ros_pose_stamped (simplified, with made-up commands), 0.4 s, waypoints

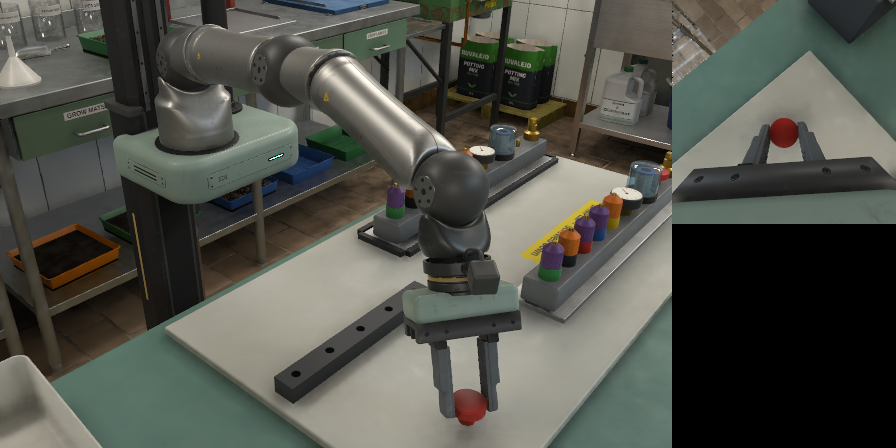R 829 -247 47, 35 -24 -91, -58 -81 -1, 36. Camera 1079 -722 542, -59 65 -48, 74 68 0
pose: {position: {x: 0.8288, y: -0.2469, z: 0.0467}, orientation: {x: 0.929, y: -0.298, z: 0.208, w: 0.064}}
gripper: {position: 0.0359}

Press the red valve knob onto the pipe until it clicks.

pose: {position: {x: 0.7712, y: -0.1224, z: 0.0864}, orientation: {x: 0.926, y: -0.312, z: 0.203, w: 0.068}}
gripper: {position: 0.0259}
